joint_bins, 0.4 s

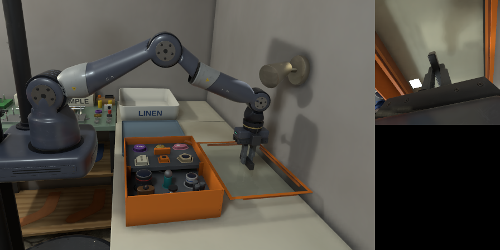R joints 7 72 38 0 71 -97, 697 -84 83, -1 0 -100, 100 0 -1, 16. Torso joints 503. Base. Camera 269 -869 533, 23 90 -36, 97 -22 7

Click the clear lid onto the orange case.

145 109 127 128 147 111 16 128 128 128 128
